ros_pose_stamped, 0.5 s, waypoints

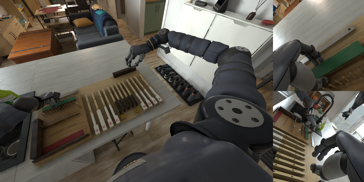R 519 -280 1132, 12 42 -90, 24 87 43, 13, tips 15 33 125, 24 61 125, 7 61 125, -10 41 66, -22 39 60. L 657 189 954, 8 -3 -100, -99 8 -9, 33, tips 15 -23 124, 24 -71 125, 7 -71 126, -10 -43 56, -22 -41 51. Base. Camera 113 -42 1500, 51 -34 -79, -55 -83 0
right_pose: {position: {x: 0.5194, y: -0.2805, z: 1.1324}, orientation: {x: 0.132, y: 0.966, z: 0.219, w: 0.030}}
right_gripper: {position: 0.0128}
right_thumb: {thumb_x: 0.0153, thumb_y: 0.0331, thumb_z: 0.1246}
right_index: {index_x: 0.0241, index_y: 0.0610, index_z: 0.1251}
right_middle: {middle_x: 0.0067, middle_y: 0.0608, middle_z: 0.1254}
right_ring: {ring_x: -0.0100, ring_y: 0.0406, ring_z: 0.0655}
right_little: {little_x: -0.0216, little_y: 0.0391, little_z: 0.0596}
left_pose: {position: {x: 0.6566, y: 0.1894, z: 0.9541}, orientation: {x: -0.676, y: 0.735, z: -0.038, w: 0.022}}
left_gripper: {position: 0.0329}
left_thumb: {thumb_x: 0.0150, thumb_y: -0.0230, thumb_z: 0.1244}
left_index: {index_x: 0.0238, index_y: -0.0710, index_z: 0.1254}
left_middle: {middle_x: 0.0069, middle_y: -0.0708, middle_z: 0.1256}
left_ring: {ring_x: -0.0096, ring_y: -0.0430, ring_z: 0.0558}
left_little: {little_x: -0.0219, little_y: -0.0414, little_z: 0.0508}
base: {forward: 0.0000, left: 0.0000, turn_left: 0.000}

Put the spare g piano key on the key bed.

right_pose: {position: {x: 0.5194, y: -0.2807, z: 1.1324}, orientation: {x: 0.132, y: 0.966, z: 0.219, w: 0.030}}
right_thumb: {thumb_x: 0.0155, thumb_y: 0.0337, thumb_z: 0.1246}
right_index: {index_x: 0.0242, index_y: 0.0603, index_z: 0.1250}
right_middle: {middle_x: 0.0068, middle_y: 0.0600, middle_z: 0.1253}
right_ring: {ring_x: -0.0100, ring_y: 0.0406, ring_z: 0.0653}
right_little: {little_x: -0.0206, little_y: 0.0387, little_z: 0.0593}
left_pose: {position: {x: 0.6562, y: 0.1890, z: 0.9714}, orientation: {x: -0.676, y: 0.735, z: -0.038, w: 0.022}}
left_gripper: {position: 0.0337}
left_thumb: {thumb_x: 0.0152, thumb_y: -0.0225, thumb_z: 0.1245}
left_index: {index_x: 0.0239, index_y: -0.0706, index_z: 0.1253}
left_middle: {middle_x: 0.0069, middle_y: -0.0705, middle_z: 0.1256}
left_ring: {ring_x: -0.0097, ring_y: -0.0410, ring_z: 0.0598}
left_little: {little_x: -0.0219, little_y: -0.0404, little_z: 0.0538}
